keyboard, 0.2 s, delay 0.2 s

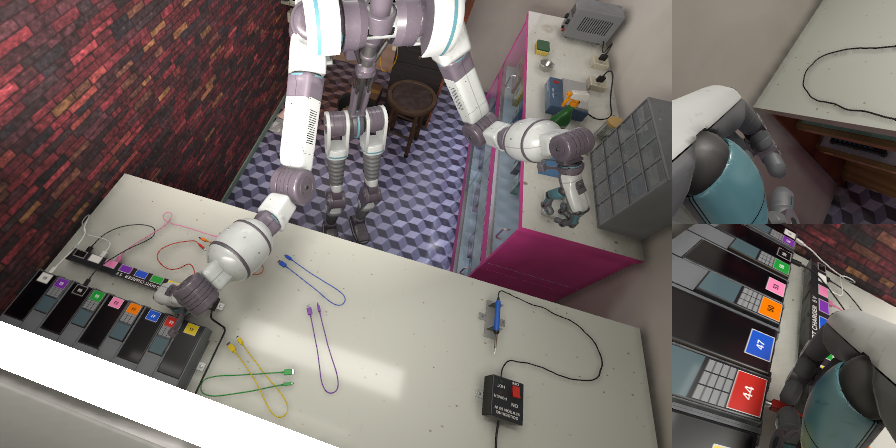R -430 1042 285, -3 100 -6, -89 0 46, 0, tips 24 46 133, 27 70 136, 9 56 78. L 758 900 568, 1 100 0, -54 1 84, 2, tips 24 -42 133, 27 -75 135, 9 -54 93. Base. Camera 1102, 4 86 50, 100 -5 0

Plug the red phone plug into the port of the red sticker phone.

R> a1 s3 thumb 1 -1 0 index 1 0 0
